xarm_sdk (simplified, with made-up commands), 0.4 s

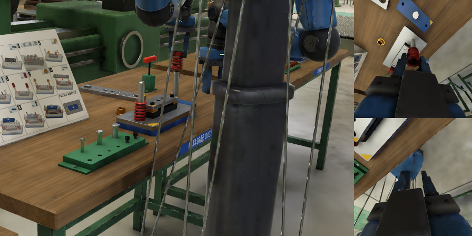R 258 -155 144, 0 0 -100, 7 -100 0, 45. L 468 -147 209, 0 0 -100, -55 -84 0, 35. Base. Camera -1003 712 529, 82 -49 -30, -49 -87 7
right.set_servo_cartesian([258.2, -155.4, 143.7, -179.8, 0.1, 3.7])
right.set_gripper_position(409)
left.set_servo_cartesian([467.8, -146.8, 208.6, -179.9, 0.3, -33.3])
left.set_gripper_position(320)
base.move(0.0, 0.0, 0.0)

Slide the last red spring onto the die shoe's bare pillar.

right.set_servo_cartesian([257.9, -155.3, 143.7, -179.8, 0.1, 3.7])
right.set_gripper_position(411)
left.set_servo_cartesian([469.0, -146.3, 184.7, -179.9, 0.2, -33.4])
left.set_gripper_position(233)
base.move(0.0, 0.1, 0.0)
